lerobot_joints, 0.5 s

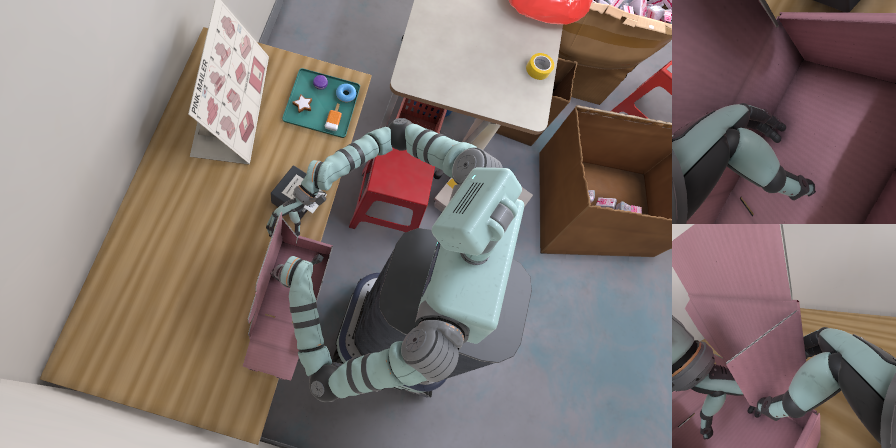R joints 48 38 -46 101 81 -45 63, 487 21 940, -27 76 -59, 94 33 0, 44, tips 12 8 104, 18 66 106, 4 64 105. L joints 40 32 -41 107 76 -116 81, 434 109 829, -35 8 -93, -91 23 36, 64, tips 12 -3 105, 18 -83 104, 4 -75 105. Torso joints 253. Base. Camera 303 481 2380, 4 -36 -93, -94 -32 8
{"right_j1.pos": 47.8, "right_j2.pos": 38.3, "right_j3.pos": -45.8, "right_j4.pos": 101.0, "right_j5.pos": 81.4, "right_j6.pos": -44.5, "right_j7.pos": 62.8, "right_grip.pos": 54, "right_thumb_x.pos": 12.1, "right_thumb_y.pos": 8.4, "right_thumb_z.pos": 104.1, "right_index_x.pos": 18.0, "right_index_y.pos": 65.7, "right_index_z.pos": 105.6, "right_middle_x.pos": 3.9, "right_middle_y.pos": 64.1, "right_middle_z.pos": 105.1, "left_j1.pos": 40.4, "left_j2.pos": 31.9, "left_j3.pos": -40.6, "left_j4.pos": 107.2, "left_j5.pos": 75.8, "left_j6.pos": -116.0, "left_j7.pos": 80.9, "left_grip.pos": 79, "left_thumb_x.pos": 12.5, "left_thumb_y.pos": -2.6, "left_thumb_z.pos": 104.7, "left_index_x.pos": 18.5, "left_index_y.pos": -82.8, "left_index_z.pos": 104.2, "left_middle_x.pos": 3.7, "left_middle_y.pos": -75.0, "left_middle_z.pos": 104.9, "t1.pos": 253.2, "forward.pos": 0.0, "left.pos": 0.0, "turn_left.pos": 0.0}

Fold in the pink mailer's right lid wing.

{"right_j1.pos": 48.4, "right_j2.pos": 37.5, "right_j3.pos": -45.8, "right_j4.pos": 100.1, "right_j5.pos": 80.6, "right_j6.pos": -44.5, "right_j7.pos": 63.5, "right_grip.pos": 25, "right_thumb_x.pos": 13.6, "right_thumb_y.pos": 26.1, "right_thumb_z.pos": 102.2, "right_index_x.pos": 17.0, "right_index_y.pos": 54.8, "right_index_z.pos": 103.6, "right_middle_x.pos": 3.5, "right_middle_y.pos": 59.3, "right_middle_z.pos": 104.2, "left_j1.pos": 40.6, "left_j2.pos": 31.5, "left_j3.pos": -41.5, "left_j4.pos": 105.0, "left_j5.pos": 77.6, "left_j6.pos": -117.1, "left_j7.pos": 80.9, "left_grip.pos": 60, "left_thumb_x.pos": 13.3, "left_thumb_y.pos": -3.2, "left_thumb_z.pos": 104.7, "left_index_x.pos": 17.1, "left_index_y.pos": -64.4, "left_index_z.pos": 106.0, "left_middle_x.pos": 3.8, "left_middle_y.pos": -76.9, "left_middle_z.pos": 105.0, "t1.pos": 252.5, "forward.pos": 0.0, "left.pos": 0.0, "turn_left.pos": 0.0}
